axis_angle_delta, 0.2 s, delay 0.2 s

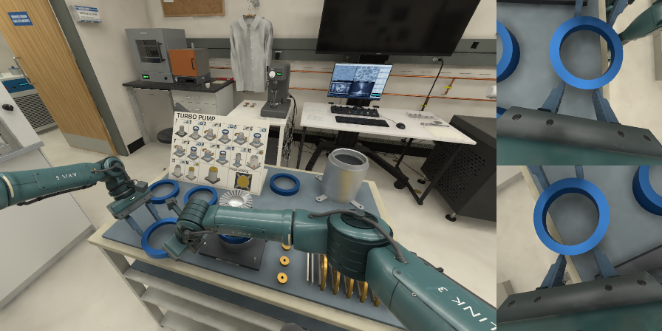R 389 269 44, 15 42 -89, 94 -33 0, 52. L 435 405 49, -13 -42 -90, -95 32 -1, 52. Base. Head 11 34. Camera 116 18 548, 81 16 -57, 20 -98 0

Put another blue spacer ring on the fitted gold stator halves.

right position: 0.3 0.4 6.7; rotation: 0.96 -0.28 -0.08 1.9; gripper: 5.0
left position: -0.2 -1.5 6.3; rotation: -0.80 0.39 -0.45 1.9; gripper: 5.0
